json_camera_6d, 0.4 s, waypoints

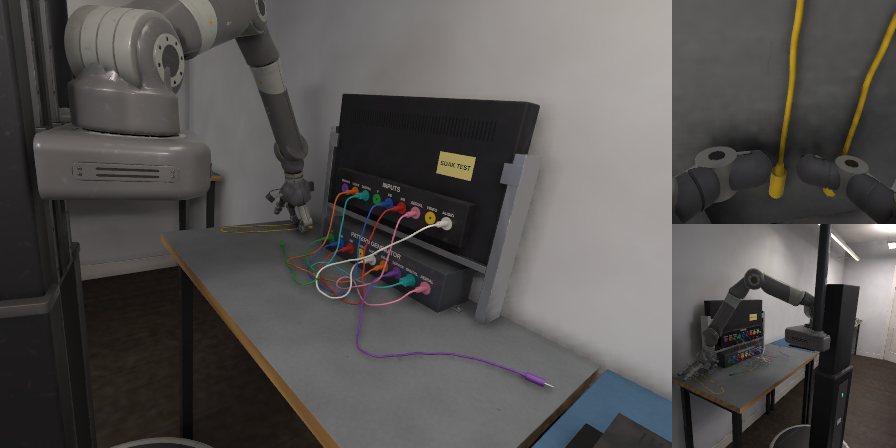R -126 8 1253, 4 86 51, -50 -43 75, 17, tips 0 -21 157, 30 125 157, 0 19 160, -30 124 157. Base. Camera 391, 11 -95 -28
{"arm": {"position": [-0.126, 0.008, 1.253], "rotation": [-0.863, 0.288, -0.414, -0.503, -0.426, 0.752], "gripper": 0.017, "thumb": [0.000, -0.021, 0.157], "index": [0.030, 0.125, 0.157], "middle": [0.000, 0.019, 0.160], "ring": [-0.030, 0.124, 0.157]}, "base": [0.000, 0.000, 0.000]}

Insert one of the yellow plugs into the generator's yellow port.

{"arm": {"position": [-0.127, 0.016, 1.256], "rotation": [-0.863, 0.289, -0.414, -0.503, -0.428, 0.751], "gripper": 0.018, "thumb": [0.000, -0.021, 0.158], "index": [0.030, 0.124, 0.157], "middle": [0.000, 0.019, 0.160], "ring": [-0.030, 0.124, 0.157]}, "base": [0.000, 0.000, 0.000]}
